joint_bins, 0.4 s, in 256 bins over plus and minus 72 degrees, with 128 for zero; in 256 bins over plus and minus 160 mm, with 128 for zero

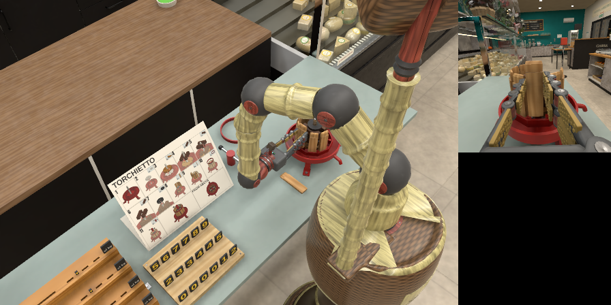R joints -17 46 50 83 -78 90 -1, 469 -151 168, 8 -100 0, -100 -8 0, 31. Torso joints 412. Base. Camera -271 726 1415, 52 -38 -76, -64 -77 -5

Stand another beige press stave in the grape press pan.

129 129 128 128 127 128 129 41 128 128 128 128
